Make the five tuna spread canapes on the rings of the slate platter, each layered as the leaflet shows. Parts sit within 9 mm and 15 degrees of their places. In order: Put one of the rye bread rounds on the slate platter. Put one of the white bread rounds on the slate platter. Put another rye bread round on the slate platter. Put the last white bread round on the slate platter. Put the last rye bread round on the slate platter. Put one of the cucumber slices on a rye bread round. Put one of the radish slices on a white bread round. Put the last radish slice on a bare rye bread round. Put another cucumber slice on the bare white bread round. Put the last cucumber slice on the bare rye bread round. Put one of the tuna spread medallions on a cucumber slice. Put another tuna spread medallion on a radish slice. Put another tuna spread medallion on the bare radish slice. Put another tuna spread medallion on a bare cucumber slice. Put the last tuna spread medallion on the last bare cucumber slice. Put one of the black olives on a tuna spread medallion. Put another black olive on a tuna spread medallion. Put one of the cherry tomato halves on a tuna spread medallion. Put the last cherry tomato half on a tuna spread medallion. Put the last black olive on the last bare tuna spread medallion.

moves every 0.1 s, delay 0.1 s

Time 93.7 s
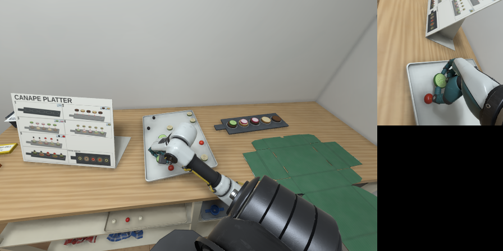C542 R479636344500600500413500549023t517521607i517573607m506544567r490540559l479539554e557629292 E454540

R517491541500519500500t500507498m500500497r500501498l500501498
R518494539500519500500
R520497538500519500500
R521498537501519500500m500501499r499501499l500501499
R522499535501519500500
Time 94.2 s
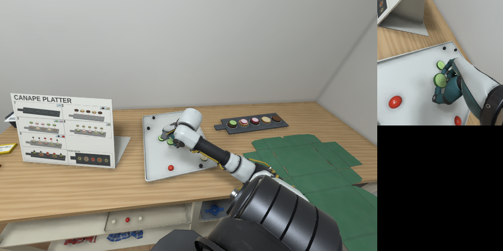C542 R490633367500600499437500578022t516521606i517573607m506544563r490541557l479540552e570613309 E454540

R523498533501519499500
R524498533500519499500r500501499l500501500
R525498531500519500500
R526499529501519500500
R528499528501519500500
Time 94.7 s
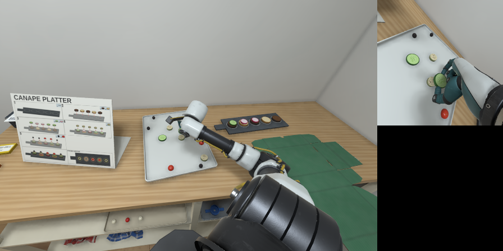C542 R503633384500600500467500594023t516521606i517573607m506545563r490542556l478541551e574605314 E454540

R529498526501519499500
R530498525500519499500
R530498524500519500500
R531498522501519500500
R532498520501519499500
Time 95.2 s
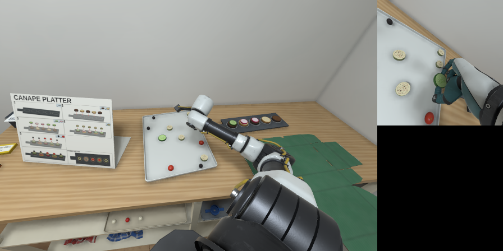C542 R518633398499600500501500600023t516521606i517573607m506545563r490542556l478541551e576599317 E454540

R534499519500519499500
R535498518500519500500
R536498515500518500500
R537498514500519499500
R538498513500519499500
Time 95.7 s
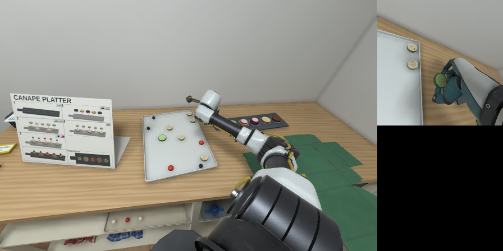C542 R535633407500600499532501595023t516521606i517573607m506545563r490542556l478541551e577595319 E454540

R539498511501519500500
R541498510501519500500
R542498508500519499500
R542498507500519499500
R544498506500519499500
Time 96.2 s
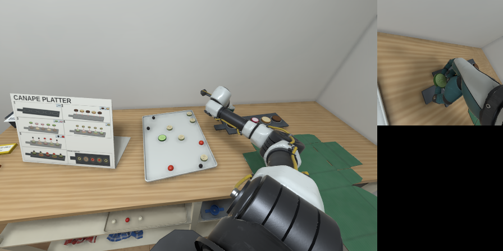C542 R558633414500600500565500576023t516521606i517573607m506545563r490542556l478541551e579589321 E454540

R545498504500519500500
R543498502500518500500
R542497500501517499500
R533498499501513499500
R524498498500509499500
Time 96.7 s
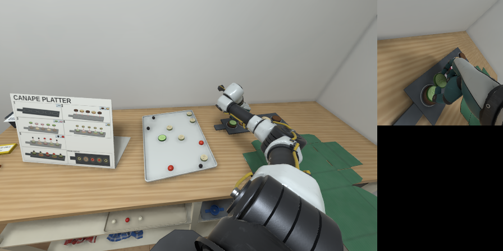C542 R579633417500600500584500554023t516521606i517573607m506545563r490542556l478541551e579586323 E454540

R512498498500505500500
hold
hold
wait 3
R500499498
hold
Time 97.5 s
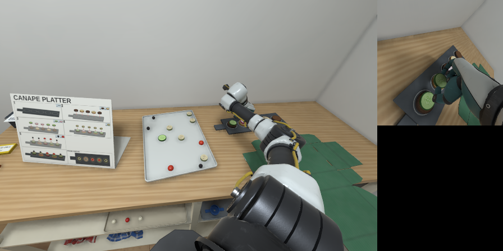C542 R583633417500600500587500549023t516521606i517573607m506545563r490542556l478541551e578586323 E454540

hold
R500497498
hold
hold
R500498498 B498497500
B494492500
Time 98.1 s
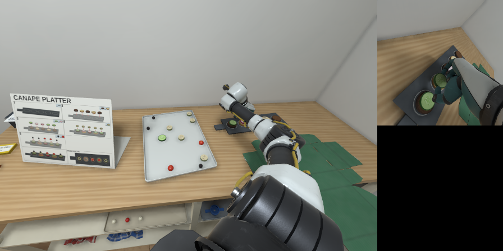C542 R584633417500600500587500549023t516521606i517573607m506545563r490542556l478541551e579586323 E454540

B489487500
B484482500
B481477501
B478473501
B476471500
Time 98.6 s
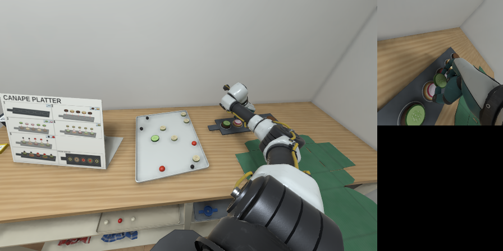C542 R584634417500600500587500549023t516521606i517573607m506545563r490542556l478541551e579586323 E454540

B475470500
B475470500
B476471501
B478473501
B480476500
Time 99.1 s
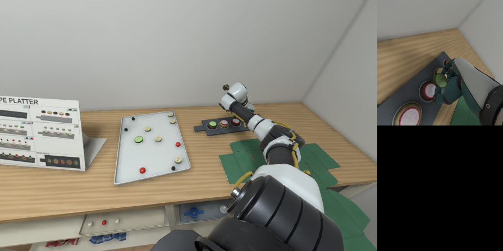C542 R583634417500600500587500549023t516521606i517573607m506545563r490542556l478541551e578586323 E454540

B483480500
B488484500
B492490500
hold
hold
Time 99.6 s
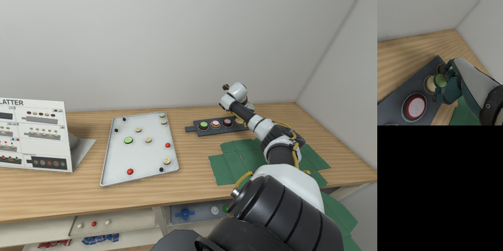C542 R583634417500600500587500549023t516521606i517573607m506545563r490542556l478541551e577586323 E454540

hold
hold
hold
hold
hold
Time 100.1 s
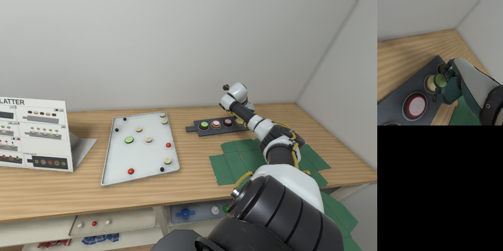C542 R583634417500600500587500549023t516521606i517573607m506545563r490542556l478541551e578586323 E454540

hold
R500505497
R500512496
R500515496
R500513497
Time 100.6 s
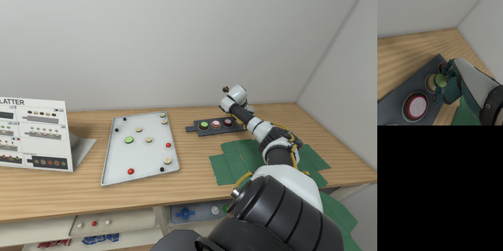C542 R584638417500600500587500549023t516521606i517573607m506545563r490542556l478541551e577589323 E454540

R500510498
R499506498
R499502498
R500499498
hold
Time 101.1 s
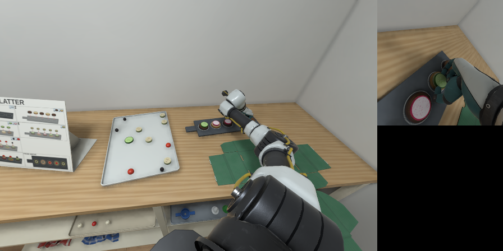C542 R584642417500600500587500549023t516521606i517573607m506545563r490542556l478541551e575591322 E454540

hold
Rt500505499i500495499
R500499498t500502500i500498500
Rt500499500i500501500
R499497498t500497500i500503500
R497488497t499495500i500505500
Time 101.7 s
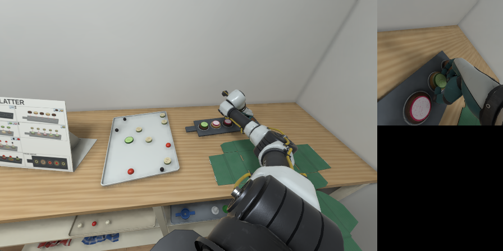C542 R584642417500600500587500549024t516520607i516574608m506545563r490542556l478541551e575592322 E454540

R493479496500499500500
R478476492500495500500m500499502r500499502l500499501
R461480487500492500500t500499500m500499506r500499504
R450487484500490500500m500498507l501498505
R445493484500489500500i499500500m500499507r500499506l501499504
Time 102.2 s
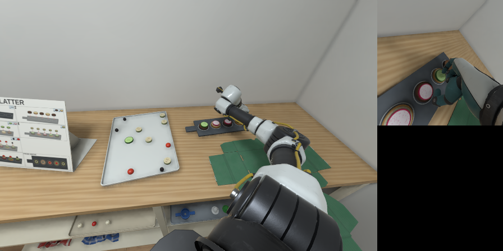C542 R572634413500600501583499556030t515516607i516578608m506543567r490541559l478540552e580585322 E454540

R444498484500489500500m500500505r500499505
R443499484499488501500m500501504r500499505l500500502
R443499484499488501500r500500502
R444498485500489500500r500500502l500500502
R443498484500489500500
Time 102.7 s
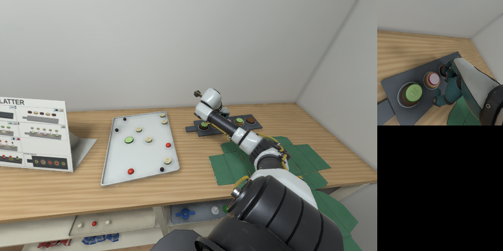C542 R543633405500600500570500572030t515516607i516578608m506543574r490540565l478539557e572598320 E454540

R443498484500488500500l500500502
R443499484500488500500
R445499485500489500500
R444499485500489500500l501500501
R445499484500489500500
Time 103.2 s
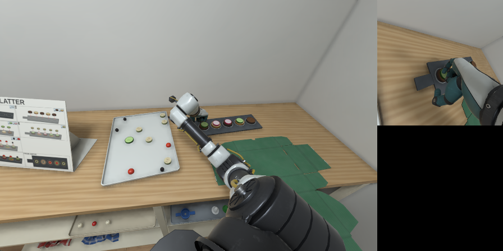C542 R514633397500600500554500584030t515516607i516578608m506544574r490540566l478539559e547616316 E454540

R444499484500489500500
R444498484500489500500
R444498484500488501500
R445499484500488501500
R445499484500489500500
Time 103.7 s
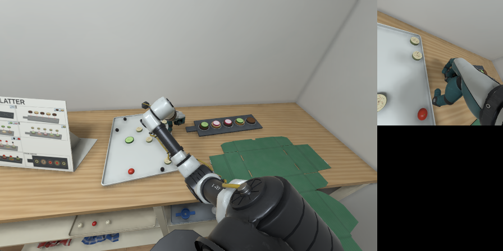C542 R482633388500600500533500594030t515516607i516578608m506544574r490540566l479539560e515622306 E454540

R445498484501489500500
R445498485501489500500
R445499484500489501500
R445498484500489501500
R445499484500489500500
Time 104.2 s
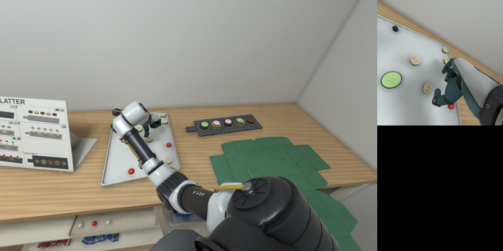C542 R456633381500600500516500599030t515516607i516578608m506544574r490540566l479539560e498619299 E454540

R447501484500489500500
R451504485500490501500
R465509489501493501500
R479512493501495500500
R491508497
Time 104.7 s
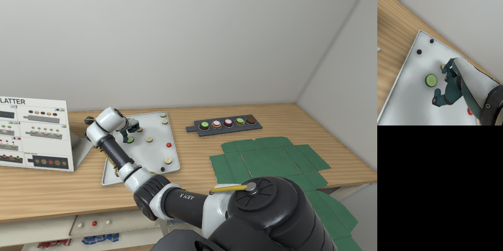C542 R433637374500600500499500600030t515516607i516578608m506544574r490540566l479539560e484613292 E454540

hold
R500499499500500501500
hold
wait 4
R501498500
hold
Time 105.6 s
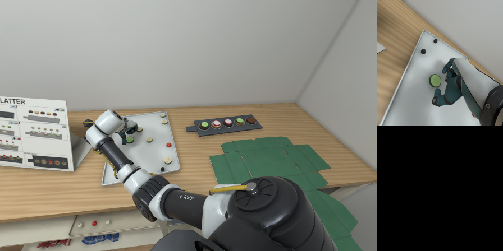C542 R431639374500600500498500600030t515516607i516578608m506544574r490540566l479539560e483613291 E454540

hold
hold
R499505501
R499513503
R500517503
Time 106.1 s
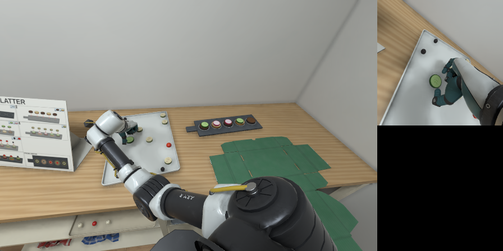C542 R431641375500600500498500600030t515516607i516578608m506544574r490540566l479539560e484613292 E454540

R500516501
R500512499
R500507498
R500502498
R500500498
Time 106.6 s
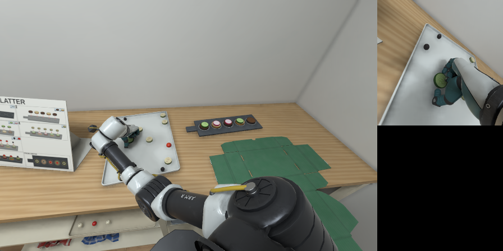C542 R431647375500600500498500600030t515516607i516578608m506544574r490540566l479539560e485614292 E454540

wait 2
Rt501505500i501495500
R500499499
Ri501495500
Rt500499500i500499500
Rt500502499i500497499m500500499r500500499l500500499
R500499498t500504499i500495499m500500497r500500497l500500497
Rt501506498i501494498
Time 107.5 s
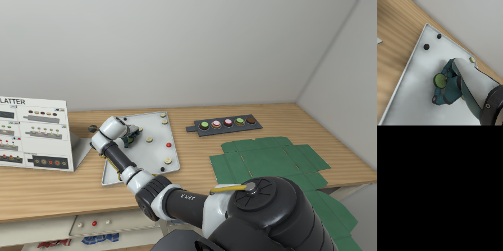C542 R431648376500600500498500600025t516519607i516574607m506544573r490540566l479539559e485614292 E454540

R500497498m500500497r500500497l501500497
R501488499t501506499i501494499m500500497r500500497l501501498
R503478501500501500500t500505499m500500497r500500497l501501498
R514469508500503500500m500500497r500500497l500500498
R528467515500505500500t500506499m500500497r500500497l500500498
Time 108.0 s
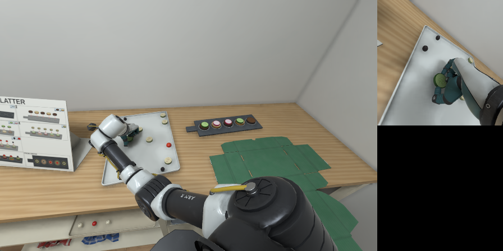C542 R432642376500600500498500600023t517520606i517573607m506544568r490540561l479540555e485613293 E454540

R540474522500507500500
R547484524500508500500i501494498m500500497r500501497l500501498
R550493525500509500500
R551496524500509500500
R551498523500509499500m500501498r499501499l500501499
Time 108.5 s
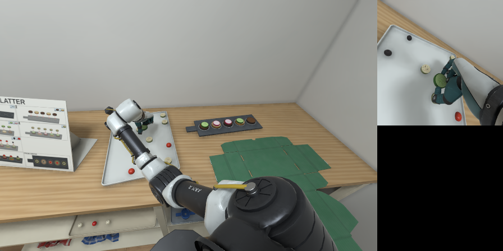C542 R454634389499600500512500599023t516521606i517573607m506544564r490541557l479541552e497615304 E454540

R552498522500510499500
R552497521500510500500
R554498520500509500500r500502499
R553498518500509500500
R554498518500510499500
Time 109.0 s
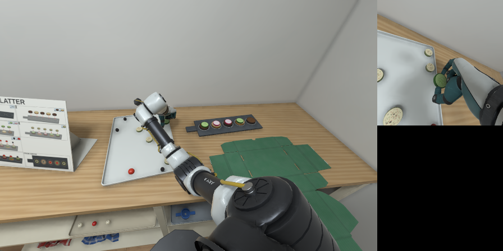C542 R482634401500600500529500596023t516521606i517573607m506545563r490542556l478542551e516616314 E454540

R554498517501510499500
R554498515501509500500
R555497514500509500500
R555497513500509500500
R555498512500509500500
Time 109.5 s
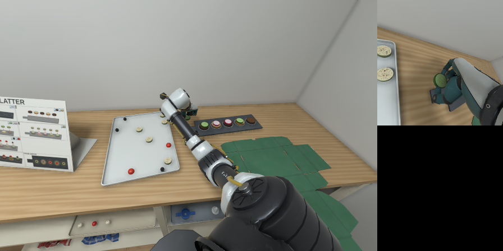C542 R507633409500600500543500590023t516521606i517573607m506545563r490543556l478542551e533613320 E454540

R556498511500510500500
R556498510500510500500
R556498509500509499500
R555497507501509499500
R556497506501509500500
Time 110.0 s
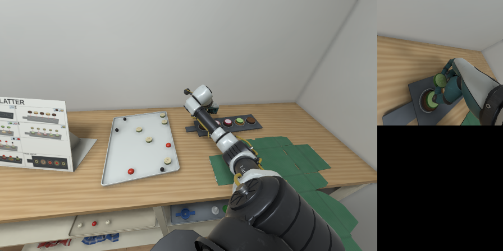C542 R536634416500600500558500581023t516521606i517573607m506545563r490543556l478542551e554605324 E454540

R557498505500509500500
R558498504500510500500
R557497502500510500500
R557497501500509500500
R557497500500509499500
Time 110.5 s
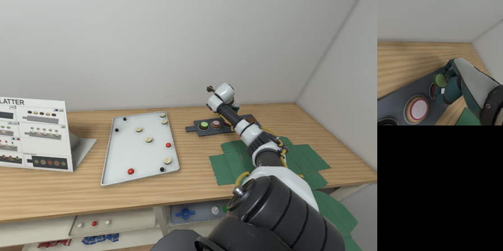C542 R566634420500600500571500570023t516521606i517573607m506545563r490543556l478542551e572593324 E454540

R556498499501509499500
R554502497501509500500
R552506496500508500500
R540511496500506500500
R524515496500504500500
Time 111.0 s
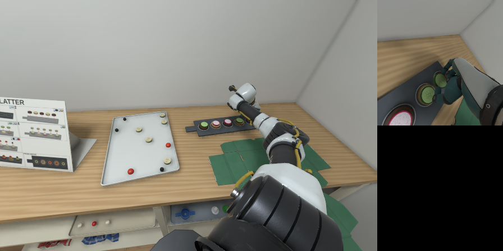C542 R597636421500600500582501557023t516521606i517573607m506545563r490543556l478542551e579584324 E454540

R510515497
R501511497
R499505497501500499500
hold
hold
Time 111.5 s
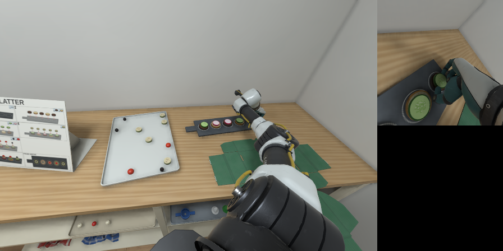C542 R602642421500600500583500555023t516521606i517573607m506545563r490543556l478542551e575588324 E454540

hold
hold
hold
R497497495
hold
hold
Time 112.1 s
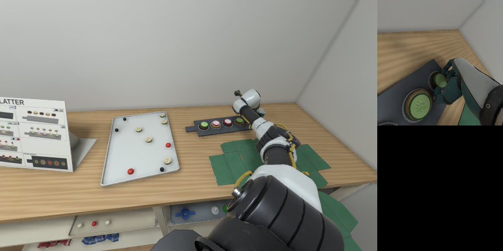C542 R601642420500600500583500555023t516521606i517573607m506545563r490543556l478542551e576588324 E454540

hold
R499498497t500504499i500495499
Rt500502500i500498500
Rt500499500i500501500
R499497497t498497500i500503500
R498489497t499495500i500504499
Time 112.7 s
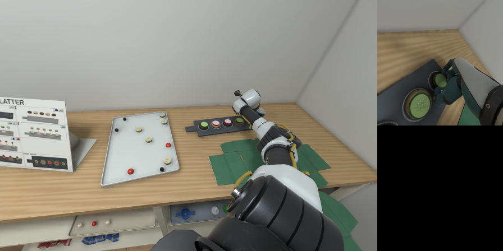C542 R601642420500600500583500555025t516520607i517574608m506545563r490543556l478542551e577587324 E454540

R493480498500499500500t499493503i499506503m500499504r500498504l500498502
R478476500500495500500t500495503m500498507r500499503l500499503
R460478501500491500500m500498508r500498507l501498506
R449486502500488500500m500500506
R445493502500487500500m500501505r500500504l500500503
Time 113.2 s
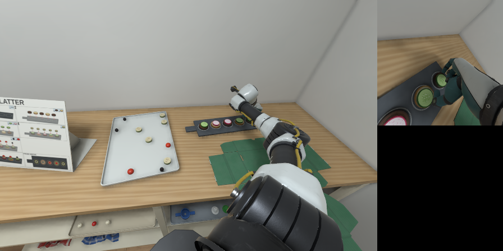C542 R590634421500600500578500562034t515513609i516581611m506542570r490541561l479540556e580583323 E454540

R443497502500487500500r500500502l500500502
R443498502500486500500r500500502l500500502
R443499501500486501500
R444498499500487501500
R444498498500487500500r500499501
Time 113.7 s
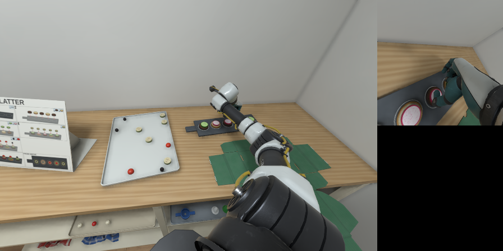C542 R560633422500600500561500579035t515513610i516581611m506544574r490541565l478539559e568595324 E454540

R444498498500486500500
R443499497500486500500
R444499496500487500500
R444498495500487500500
R444498494500487500500
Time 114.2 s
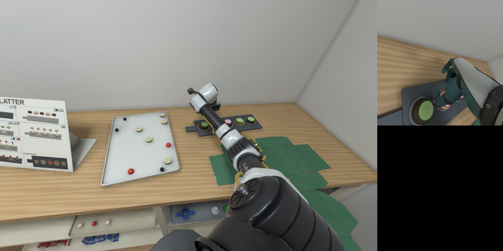C542 R531633421500600500540500592035t515513610i516581611m506544574r490540566l478539559e549605325 E454540

R444498493500487500500
R445498492500487501500
R445498491500486501500
R445498490500486500500
R445498490501487500500
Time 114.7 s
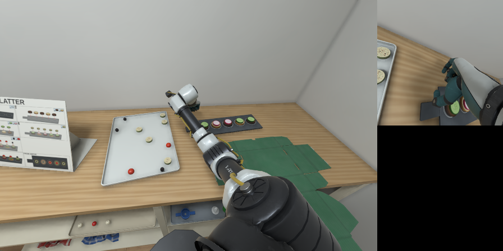C542 R505633418500600500519500598035t515513610i516581611m506544574r490540566l479539559e533609323 E454540

R446499489501487500500
R448501488500487501500
R453504488500489501500
R465509491500492500500
R478512493500495500500
